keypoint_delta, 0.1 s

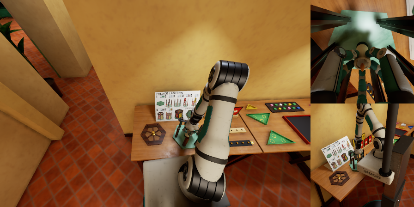R 280 879 441, 0 100 0, 97 0 26, 35, tips 0 -25 147, 23 -7 148, 15 21 148, -16 21 148, -24 -8 148. Base. Camera 1816, 0 76 64, 100 0 0

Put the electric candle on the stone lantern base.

R500504500514499504485499496t500505498i488505494m491490494r509490495l512506494 B500500500
